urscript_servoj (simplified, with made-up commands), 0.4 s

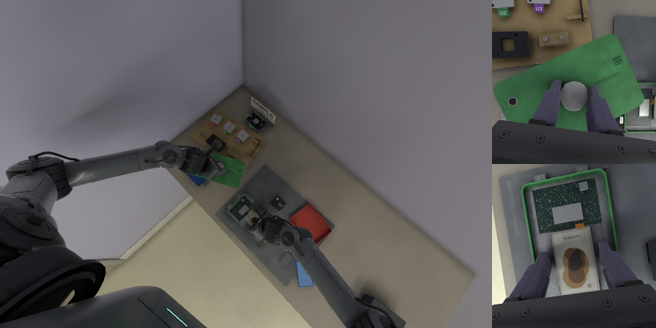R joints 31 10 -88 64 -28 -25 -147, 330 73 26, 7 41 -91, 99 -15 0, 68. L joints 1 50 -38 97 -29 -36 -119, 409 304 122, 39 -12 -91, -30 -95 -1, 37. Torso joints 757. Base. Camera 206 32 984, 30 21 -93, 57 -82 0
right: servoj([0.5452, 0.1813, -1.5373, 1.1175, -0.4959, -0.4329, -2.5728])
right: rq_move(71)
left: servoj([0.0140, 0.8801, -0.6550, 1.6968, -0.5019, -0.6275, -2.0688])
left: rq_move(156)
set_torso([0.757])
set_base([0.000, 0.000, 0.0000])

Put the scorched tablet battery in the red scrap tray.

right: servoj([0.5354, 0.1776, -1.5486, 1.1048, -0.4611, -0.4331, -2.5851])
right: rq_move(134)
left: servoj([0.0115, 0.8848, -0.6528, 1.7023, -0.5044, -0.6281, -2.0648])
left: rq_move(182)
set_torso([0.756])
set_base([0.000, 0.000, 0.0002])
